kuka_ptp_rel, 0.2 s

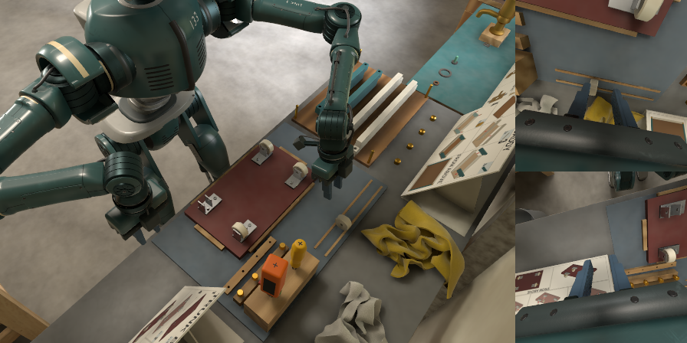R joints 94 77 -88 130 -86 94 -128, 335 -303 199, 0 -1 -100, -2 100 -1, 28. L joints 89 28 -99 89 78 -74 64, 538 105 115, 21 -1 -98, -1 100 -1, 35. Torso joints 404. Base. Camera 754 -457 963, -37 45 -81, 75 66 2

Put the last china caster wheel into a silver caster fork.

R: PTP_REL {A1 0.85, A2 -0.17, A3 0.62, A4 -0.19, A5 1.07, A6 1.01, A7 0.06}
L: PTP_REL {A1 -0.96, A2 -3.91, A3 -1.15, A4 -7.80, A5 -1.66, A6 3.85, A7 -2.55}
SET_torso({t1 -7.1})
